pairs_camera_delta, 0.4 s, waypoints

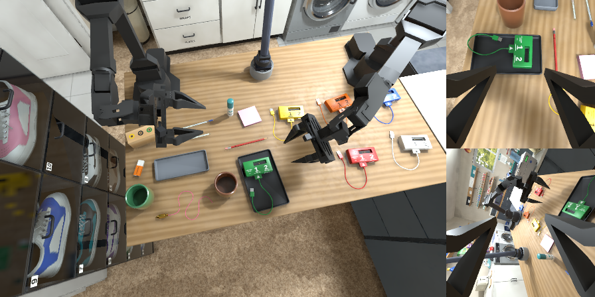R -58 -70 496, 97 0 24, -15 78 60, 66. L 216 9 651, -59 44 68, -23 -90 38, 66. Camera 748, -3 -37 -93

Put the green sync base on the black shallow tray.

R: position x=+0 y=+0 z=+0 grip=-1 | L: position x=+33 y=-21 z=-37 rotation rx=-0.3 ry=+0.0 rz=-0.3 grip=-1
